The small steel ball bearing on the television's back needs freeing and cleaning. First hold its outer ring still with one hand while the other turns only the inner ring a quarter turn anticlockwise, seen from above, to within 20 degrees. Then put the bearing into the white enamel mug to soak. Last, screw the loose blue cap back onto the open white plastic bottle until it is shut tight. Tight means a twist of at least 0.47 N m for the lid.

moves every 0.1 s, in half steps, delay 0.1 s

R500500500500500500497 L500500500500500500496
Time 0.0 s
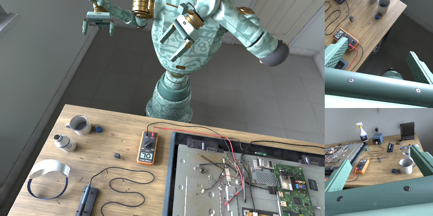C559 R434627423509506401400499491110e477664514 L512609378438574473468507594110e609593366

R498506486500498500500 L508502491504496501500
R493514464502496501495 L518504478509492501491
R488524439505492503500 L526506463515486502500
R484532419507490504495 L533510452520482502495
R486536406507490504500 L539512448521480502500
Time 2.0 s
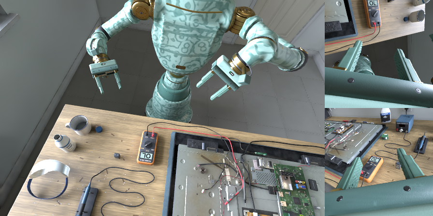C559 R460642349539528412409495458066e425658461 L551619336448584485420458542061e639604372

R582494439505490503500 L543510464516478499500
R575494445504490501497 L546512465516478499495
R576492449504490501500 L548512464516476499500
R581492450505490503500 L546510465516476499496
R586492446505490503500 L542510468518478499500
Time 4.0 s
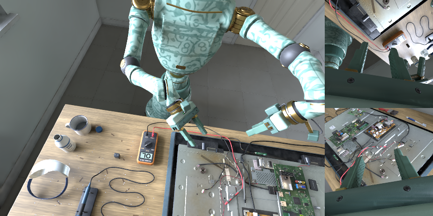C559 R549636295562545436429499430056e479641387 L591630304462593500425469441040e634598371

R582490462502492501500 L521504485513476496500
R563492472502494499500 L517502486511478496500
R537494484 L510502491509486495500
R515496495500500500500 L503500497503494497500
hold
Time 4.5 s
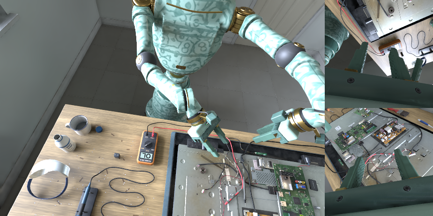C559 R563635289565547441433500426056e494630383 L595631301465594503434478428040e628596369

hold
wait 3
R499498502
hold
hold
hold
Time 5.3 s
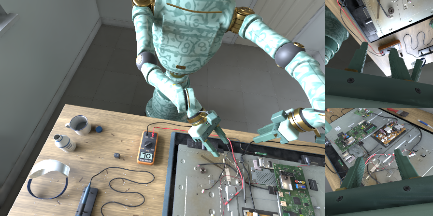C559 R563635289565547440432500426056e494630383 L595631301465594502434477428040e628596369

R501502502 L499502502
R500512500e490508495 L498512501e501522496
R500524500e484520490 L500524500e501540491
R499538498e481534487 L499538498502500499500e507554489
R500544500e479542486 L499544498e512560490
R501552502502498499500e479548487 L500552500e515566489
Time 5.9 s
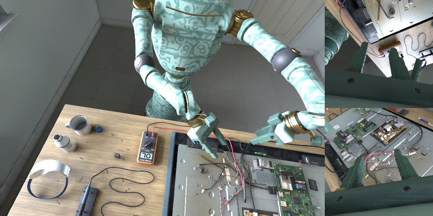C559 R563641289565547440432500427056e490637381 L594637301465594503434478428040e630607367

R501552502e481548487 L501552502e518564490
R500548500e483548486 L501548502e516558491
R501542502e483548486 L500542500e514554491
R499536502e483546486 L498538501e512548490
R499540502e485546486 L501540502e514550491
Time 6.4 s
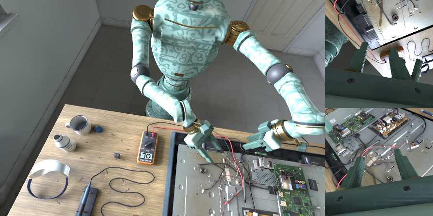C559 R563654288565547441433501426056e486649378 L594650300465594503434478428040e634622364

R500540500e485544486 L501538502e514548491
R500542500e485546486 L501542502e514550490
R501540502e485546486 L500540500e512548490
R501536502e485544486 L498536501e512544490
R501538502e485544486 L499536502e514546490
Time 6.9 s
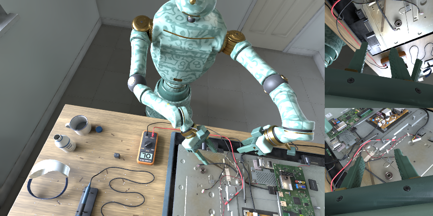C559 R563665288565547441433501426056e482661374 L595661300465594503434478428040e638635362

R501542502e485546484 L501542502e514550491
R501540502e485546484 L500542500e514548490
R499538502e486546483 L501538502e514546490
R499536502e486544483 L499534502e514544490
R501538504e486546483 L499538504e514546491
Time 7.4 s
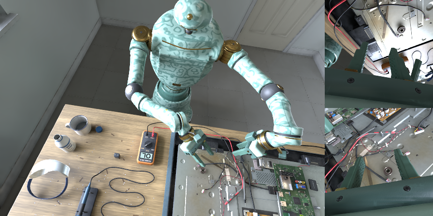C559 R563676288565547441432500426056e478674370 L595672300465594503434478428040e642648360

R501536502e486544483 L501540502e514544491
R501538502e486544483 L501538502e514544491
R501532504e486542481 L501532504e514542491
R501522504e487536479 L499524504e512536490
R499510502e490522486 Le507522496
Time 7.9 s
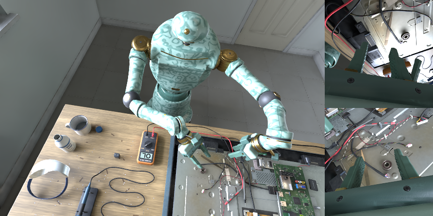C559 R563685289565547440432500426056e475683366 L595681301465594503434478428040e645658358

R499500504e494506495 L499500504
L499496504498500501500
hold
hold
hold
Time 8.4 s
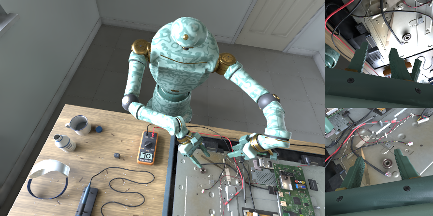C559 R563686289565547440432500426056e474685364 L595682301465594502434477428040e646660358

R504518493500500500495 L482504489
R509536483498500499492 L463508476
R511552476499500498494 L441516459
R513554475500500500494 L431518452
R513550479 L423518448500500500500
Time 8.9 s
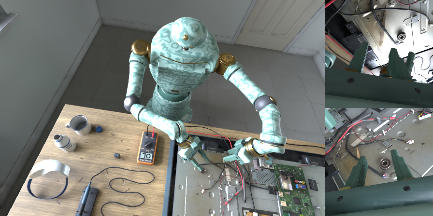C559 R565695285565547440432501426042e478689365 L586685294465594503434478428040e635661351

R512546484 L423518446
R507536489 L426520450
R505526496498500501492 L432520456
R502512499 L443526470
R498506501500500500492 L457534484
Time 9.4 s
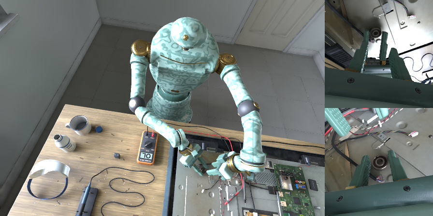C559 R567704281565546440433500426034e482692366 L567690282465594504434478428040e610659345

R500506500 L475538495
R500506500502500499492 L487534504
L494520506
hold
R500506500501500502500
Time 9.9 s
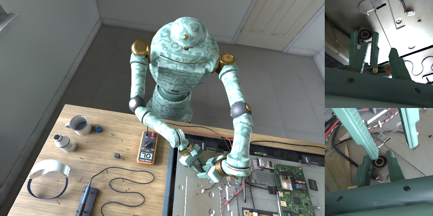C559 R567704281566546440433500426029e482692366 L562698281465594503434478428040e609663345

hold
L500502500
L501512498
L501522496500502500500
L501524496
L501522498
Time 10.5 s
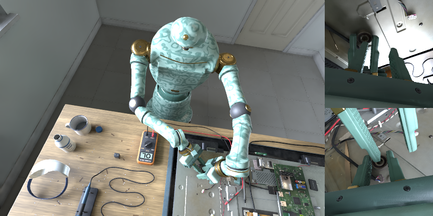C559 R567704281566546440433500426029e482692366 L562702281465594503434478428040e608665345

L502516499
L500512500
L500508500
hold
hold
L501506498500488500500
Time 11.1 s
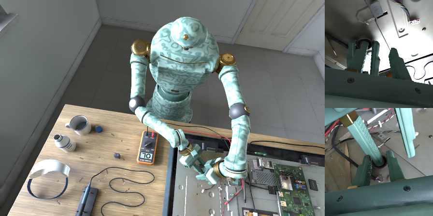C559 R567704281566546440433500426029e482692366 L562704281465594503434477428040e608666345

L505506496500476500500
L507506496500468500500
L506506494500464500500
L506506494498462501500
L508506493498462501500e535504506
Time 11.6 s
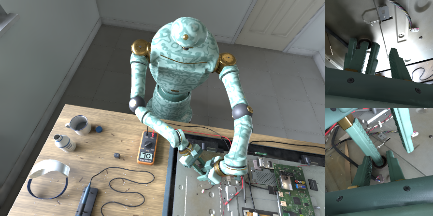C559 R567704281566546440433500426029e482692366 L563704280465594496450478416040e613668345

L509506495500462500500
L509506495500462500500
L509506495500460500500
L509506495500460500500
L510506497500460500500
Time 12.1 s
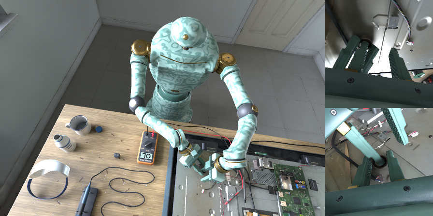C559 R567704281566546440433500426029e482692366 L565704279469594483486478404040e622668347

L510506497498462501500
L510506497498462499500
L510506497499462498500
L510506497500460500500
L508506500498460501500
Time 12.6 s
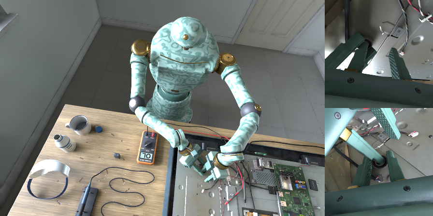C559 R567704281566546440433500426029e482692366 L567705279477594474519478404040e625667348

L508506500498460501500
L508506500498460501500
L508506500500462500500
L508506500500462500500
L509506501498460499500
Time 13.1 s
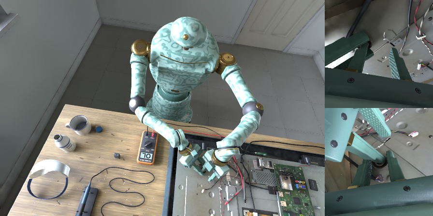C559 R567704281566546440433500426029e482692366 L570705279487594468551478417040e626665348

L507506502498460499500
L507506502500466500500
L504506501500472500500e495488497
L504506499498482501500
hold
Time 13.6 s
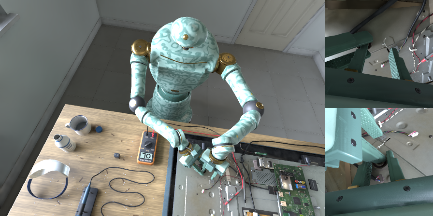C559 R567704281566546440433500426029e482692366 L571705280498594466573478435040e626663348

hold
L501498498
L501490498
L501482498
L500476500
